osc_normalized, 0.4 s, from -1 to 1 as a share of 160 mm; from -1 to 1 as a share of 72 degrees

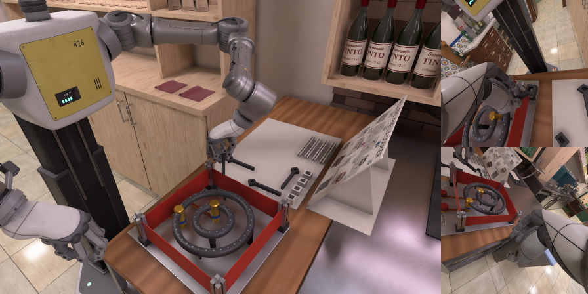R 487 -322 221, 0 0 -100, 85 53 0, 32, tips 15 27 134, 26 76 135, 7 75 135, -11 43 71. L 535 138 154, 0 1 -100, 87 49 1, 5, tips 17 -38 134, 26 -60 135, 6 -60 135, -11 -46 60. Base. Camera 895 -445 676, -43 69 -58, 86 50 -5

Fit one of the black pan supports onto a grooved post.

[0.000, -0.002, -0.001, 0.000, 0.000, 0.000, 0.37, 0.000, 0.000, 0.000, 0.000, 0.000, 0.000, 0.000, 0.000, 0.000, 0.000, 0.000, 0.000, -0.113, -0.216, 0.030, 0.000, 0.003, 0.062, 1.00, 0.000, 0.000, 0.000, 0.000, 0.000, 0.000, 0.000, 0.000, 0.000, 0.000, 0.000, 0.000, 0.000, 0.000, 0.000]
